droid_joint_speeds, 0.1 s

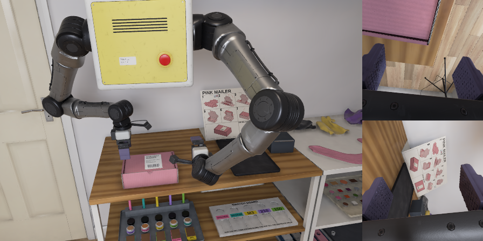R joints -65 19 -27 107 27 55 -123, 27 -163 186, 99 11 -8, 7 1 100, 94. L joints 34 33 -120 140 15 -96 33, 74 123 177, 1 0 -100, -99 -12 -1, 94. Torso joints 651. Base. Camera -875 -98 677, 93 -1 -37, -2 -100 -3

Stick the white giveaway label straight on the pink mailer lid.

done
